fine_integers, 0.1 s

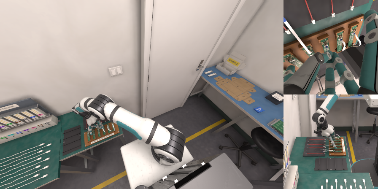R 465 351 861, -42 -36 -83, -79 -30 53, 0, tips 0 -6 148, 98 -32 140, 6 3 150, -5 3 150, -98 -32 141. Base. Camera 13 159 1731, 58 -26 -77, -40 -92 0
46499,35124,86146,21564,-13979,-2274,0,0,-642,14845,9777,-3153,14032,568,335,15015,-547,294,14994,-9755,-3183,14060,0,0,0

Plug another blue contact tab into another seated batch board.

46519,35126,86257,21562,-13977,-2274,0,0,200,14394,9787,-3149,14025,-188,-202,14642,195,-268,14586,-9823,-3155,14031,-1,1,-1
